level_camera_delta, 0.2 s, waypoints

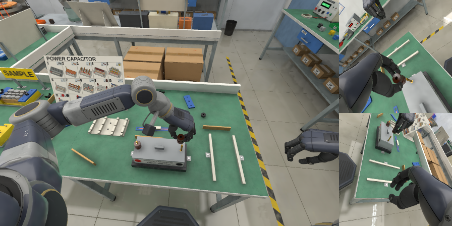R 407 443 180, 0 100 -1, -85 0 52, 15, tips 15 32 124, 24 62 125, 6 62 125, -10 40 66, -21 39 59. L 43 467 273, 1 100 0, -100 1 9, 20, tips 15 -28 124, 24 -63 125, 6 -62 125, -10 -42 56, -22 -42 51. Base. Head 6 50. Camera 650, 0 77 64, 100 0 0

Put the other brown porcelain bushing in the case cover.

R500500500500500500501t500500500i500500499m500500500l501500500 L506515496500500500485t502483495i498509497m499508497r500500500l501500500 B500500500
